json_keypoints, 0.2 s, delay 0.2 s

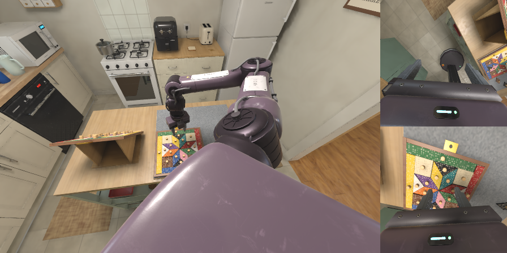R 372 -378 137, 1 1 -100, -50 -87 -1, 54. L 510 222 452, 0 0 -100, 0 -100 0, 110. Base. Head -57 52. Camera 96 -64 718, 33 -51 -79, -84 -54 0
{"right": {"points": [371.2, -378.9, 257.2, 390.2, -346.1, 137.5, 353.6, -410.4, 137.0]}, "left": {"points": [510.0, 222.3, 572.0, 509.8, 157.4, 451.9, 509.8, 287.4, 452.0]}, "base": [0.0, 0.0, 0.000], "head": [-0.995, 0.913]}

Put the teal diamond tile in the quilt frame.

{"right": {"points": [379.6, -370.5, 303.0, 420.4, -318.8, 183.5, 340.1, -420.8, 182.5]}, "left": {"points": [510.5, 222.4, 571.7, 510.2, 157.3, 451.8, 510.3, 287.3, 451.7]}, "base": [-0.1, -0.2, 0.000]}
